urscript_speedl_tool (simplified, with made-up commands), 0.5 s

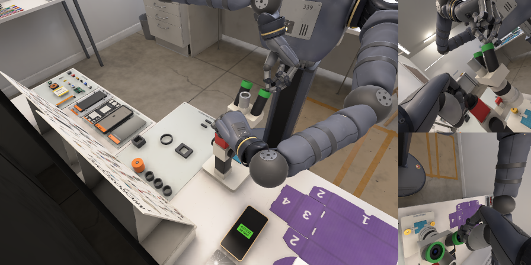R 180 433 535, -34 86 -39, 94 32 -13, 0, tips 13 40 122, 23 44 123, 4 49 123, -10 42 60, -21 40 54. L 51 497 438, -28 81 52, 21 58 -78, 0, tips 21 -44 80, 16 -56 127, 6 -44 74, -10 -40 66, -22 -39 60. Base. Camera 754, -4 75 66, 100 5 0

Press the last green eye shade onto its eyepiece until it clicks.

right: speedl(in_tool([-0.011, -0.010, -0.007, -0.01, 0.00, 0.00]), a=5)
right: rq_move(255)
right: set_thumb([-0.001, -0.002, -0.001])
right: set_index([0.000, 0.000, 0.000])
right: set_middle([0.000, 0.000, 0.000])
right: set_ring([0.000, 0.000, 0.000])
right: set_little([0.000, 0.000, 0.000])
left: speedl(in_tool([0.000, -0.010, -0.006, 0.00, 0.00, 0.00]), a=5)
left: rq_move(255)
left: set_thumb([0.000, 0.000, 0.000])
left: set_index([0.001, 0.009, -0.003])
left: set_middle([0.000, 0.000, 0.000])
left: set_ring([0.000, 0.000, 0.000])
left: set_little([0.000, 0.000, 0.000])
set_base([0.000, 0.000, 0.000])
